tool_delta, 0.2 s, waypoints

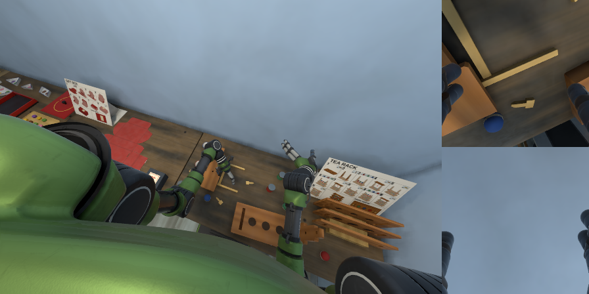R 380 621 363, 13 29 95, -96 -20 20, 126, tips 0 -75 146, 12 74 147, -12 74 147. L 32 907 315, 13 96 -27, 68 -28 -68, 110, tips 0 64 146, 12 -63 147, -12 -63 147. Base. Camera 1770, 0 86 51, 100 0 0

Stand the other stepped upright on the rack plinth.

R500500500500500500500t500500500i500500500m500500500 L497436485515495471501t500501499i500499500m500499500 B500500500
